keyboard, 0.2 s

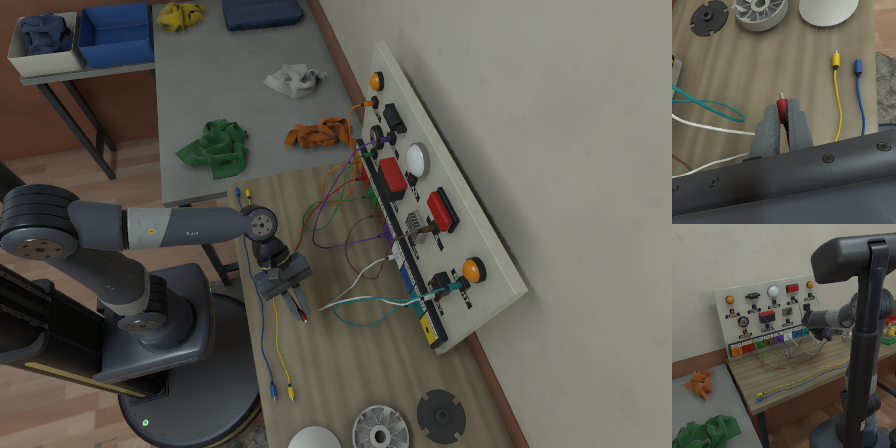R -44 792 252, 39 71 -58, -83 0 -56, 12. Base. Camera 925, 4 86 52, 100 -4 0

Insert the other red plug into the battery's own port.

> a8 r14 w33 q8 x12
